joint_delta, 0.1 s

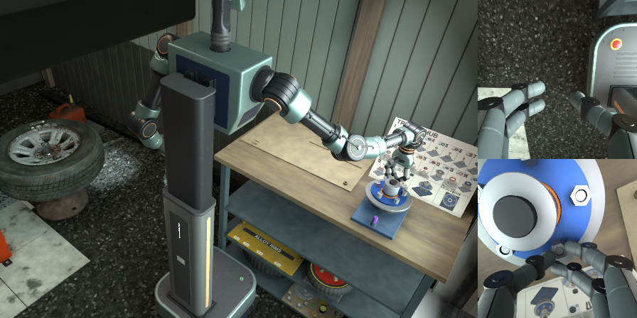R joints 30 41 54 35 -91 -93, 506 -590 990, 0 0 -100, 34 94 0, 1, tips 0 -11 144, 12 17 147, -12 -2 141. L joints -32 8 73 0 -41 90, 105 329 660, -2 12 -99, -8 -99 -12, 30, tips 0 24 145, 12 -23 147, -12 -23 147. Torso joints 886. Base. Camera -906 -781 2028, 64 45 -62, 61 -79 6

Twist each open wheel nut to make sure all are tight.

R503504507502488501506t500497500i500501500m500507501 L501499499499498500501t500500500i500500500m500500500 B500500500
